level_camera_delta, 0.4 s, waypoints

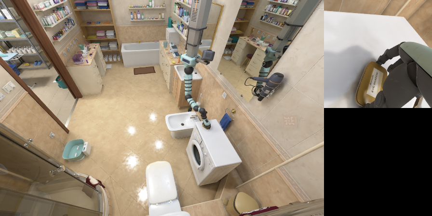R 593 1332 946, 0 100 -1, 60 -1 -80, 54, tips 16 -1 124, 25 93 126, 5 45 63, -12 43 56, -28 41 51. Base. Camera 1356, 1 72 69, 100 -2 0

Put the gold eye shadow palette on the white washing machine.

R500502500500500500485t502517500i498484500m500500500r500499500l500500500 B500500500
